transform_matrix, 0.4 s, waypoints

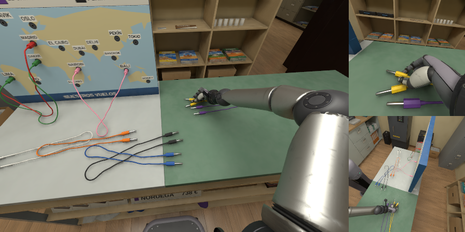R 651 -162 11, 23 63 -74, 94 -34 0, 3, tips 14 27 104, 14 49 105, 5 37 55, -8 34 50. Base. Head -6 49. Camera 129 -9 490, 66 -6 -75, -10 -99 0
matrix: 0.251 0.941 0.226 0.651 0.696 -0.337 0.634 -0.162 0.673 -0.002 -0.739 0.011; gripper: 0.003; thumb: 0.014 0.027 0.104; index: 0.014 0.049 0.105; middle: 0.005 0.037 0.055; ring: -0.008 0.034 0.050
base: 0.000 0.000 0.000
head: -0.100 0.850

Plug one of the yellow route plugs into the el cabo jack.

matrix: 0.251 0.942 0.222 0.647 0.698 -0.335 0.633 -0.161 0.671 -0.004 -0.742 0.036; gripper: 0.000; thumb: 0.014 0.040 0.100; index: 0.016 0.036 0.100; middle: 0.005 0.038 0.053; ring: -0.008 0.035 0.048
